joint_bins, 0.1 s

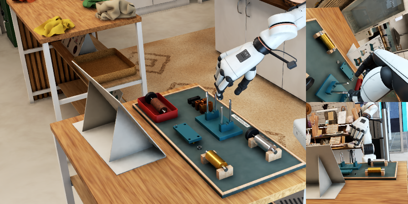R joints -37 -7 98 -59 73 1, 548 194 191, 14 -43 -89, 96 29 1, 27, tips 21 32 176, 22 100 178, 9 62 105, -14 57 94, -30 55 85. Torso joints 334. Camera 970 1722 994, -9 -88 -46, -99 14 -8

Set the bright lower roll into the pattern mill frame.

115 130 127 119 139 135 51 128 128 128 128 128 128 128 128 128 128 128 128 128 128 128 128
